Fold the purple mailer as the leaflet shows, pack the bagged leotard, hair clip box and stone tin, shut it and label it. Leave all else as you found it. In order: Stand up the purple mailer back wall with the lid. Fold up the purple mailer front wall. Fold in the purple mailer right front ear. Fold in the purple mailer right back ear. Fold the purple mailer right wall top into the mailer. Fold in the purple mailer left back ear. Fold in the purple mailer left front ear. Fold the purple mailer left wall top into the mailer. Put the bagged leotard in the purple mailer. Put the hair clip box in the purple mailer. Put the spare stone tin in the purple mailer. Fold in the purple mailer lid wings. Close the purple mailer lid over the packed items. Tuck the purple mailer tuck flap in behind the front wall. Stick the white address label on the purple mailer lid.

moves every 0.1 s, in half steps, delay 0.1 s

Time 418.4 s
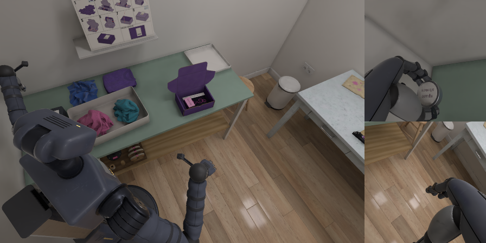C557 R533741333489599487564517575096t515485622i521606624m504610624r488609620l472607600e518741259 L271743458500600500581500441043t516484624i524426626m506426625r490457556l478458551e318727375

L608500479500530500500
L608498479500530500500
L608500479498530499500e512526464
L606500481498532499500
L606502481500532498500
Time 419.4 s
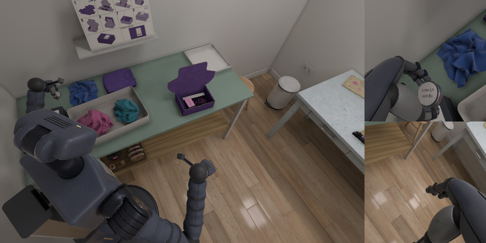C557 R533741332489599487564517575096t515485622i521606624m504610624r488609620l472607600e518741259 L329743448499600500537501407043t516484624i524426626m506426625r490457556l478458551e326741360

L608496489498538499500
L606498489498538499500
L607496491500538498500
L607496491500538498500
L606496489500538498500
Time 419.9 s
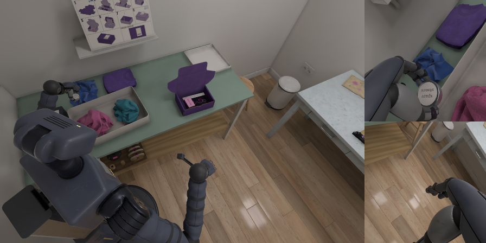C557 R533741332489599487564517575096t515485622i521606624m504610624r488609620l472607600e518741259 L358743445499600499502499400043t515484624i524426626m506426625r490457556l478458551e327741364

L606496489500538498500
L606496489500538498500
L605496485500536500500
L603496476494532501500
L603496465490530502500
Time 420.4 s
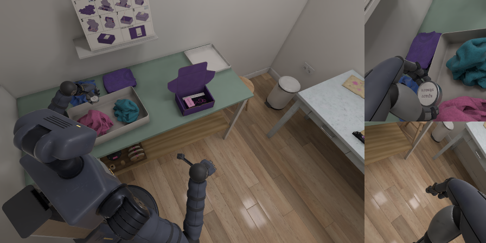C557 R533741332489599487564517575096t515485622i521606624m504610624r488609620l472607600e518741259 L386742440498600498469497405043t515484624i524426626m506426625r490457556l478458551e330739376

L602498464491530504500e511470573
L602498462491530504500e503452583
L600498462489528505500e507438593
L600498462488528503500e535454588
L602498462488528503500
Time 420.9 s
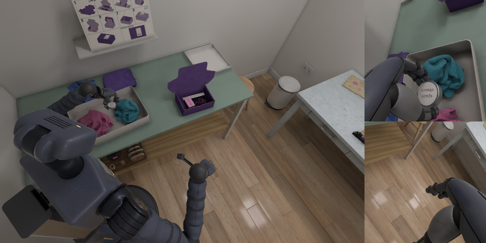C557 R533741332489599487564517575096t515485622i521606624m504610624r488609620l472607600e518741259 L414741430491599490444487418043t515484624i524426626m506426625r490457556l478458551e335728399

L587498467490524502500e573498557
L549498482494514501500e540496530
hold
hold
hold
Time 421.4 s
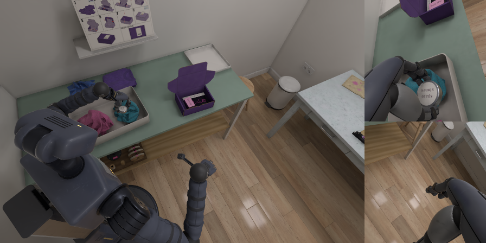C557 R533741332489599487564517575096t515485622i521606624m504610624r488609620l472607600e518741259 L425741425488598486436482426043t515484624i524426626m506426625r490457556l478458551e345727407

hold
hold
hold
L500500500
L500500500
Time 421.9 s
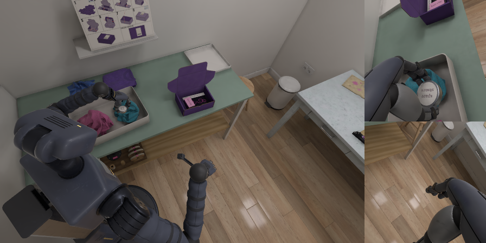C557 R533741332489599487564517575096t515485622i521606624m504610624r488609620l472607600e518741259 L425741425488598486436482426043t515484624i524426626m506426625r490457556l478458551e344727407

hold
hold
B500500498
B500500489
B500500475
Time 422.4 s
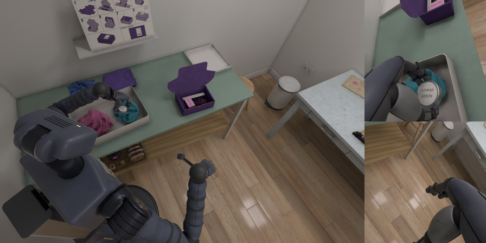C557 R533741331489599487565517574096t515485622i521606624m504610624r488609620l472607600e518741258 L426741425488598486435482426043t515484624i524426626m506426625r490457556l478458551e346727407

R501500498 L502498500 B500500460
B500500447
R501500496 L503500497 B500500437
L503500497 B500500431
R500500498 B500500428
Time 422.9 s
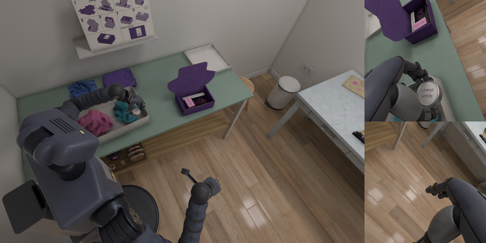C557 R537741306486598489578517560096t515485622i521606624m504610624r488609620l472607600e507741237 L452741419486598489421482441043t515484624i524426626m506426625r490457556l478458551e369728418

B500500428
B500500430
B500500436
B500500445
B500500457
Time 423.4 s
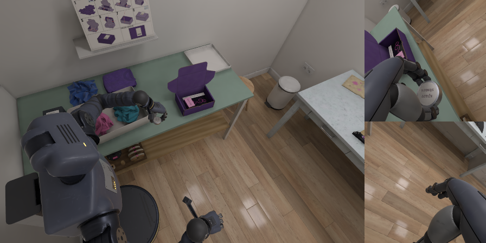C557 R535741274484599493591517539096t515485622i521606624m504610624r488609620l472607600e488741216 L481741405483598493409482462043t515484624i524426626m506426625r490457556l478458551e400728425

L497500503 B500500470
B500500485
R499498504 L497500503 B502500496
B506500501
B512500501
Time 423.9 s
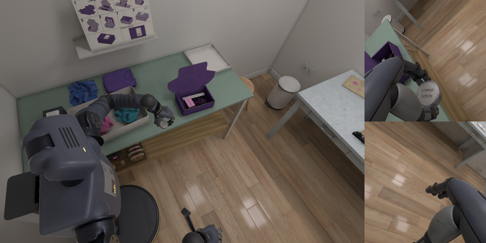C557 R533741268484599494593517533096t515485622i521606624m504610624r488609620l472607600e485741212 L486741402483598494407482468043t515484624i524426626m506426625r490457556l478458551e408727426

R504502501 B518500501
B524500500
B530500500
B536500500
B541500500
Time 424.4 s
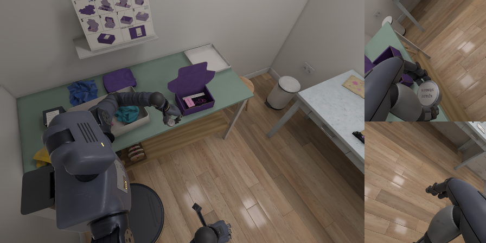C557 R547741273484599494593517533096t515485622i521606624m504610624r488609620l472607600e498741217 L500741407483598494407482467043t515484624i524426626m506426625r490457556l478458551e421727431

B545500500
B550500500
B555500500
B559500500
B562500499
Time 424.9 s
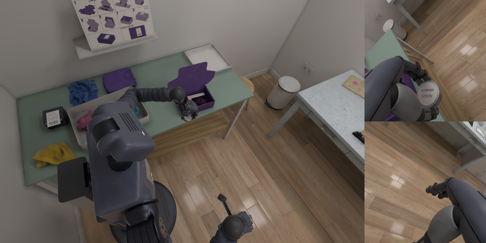C557 R577741283484599494593517533096t515485622i521606624m504610624r488609620l472607600e524741226 L530741417483598494407482467043t515484624i524426626m506426625r490457556l478458551e447727440

B565500499
B567500500
B570500500
B572500500
B573500500
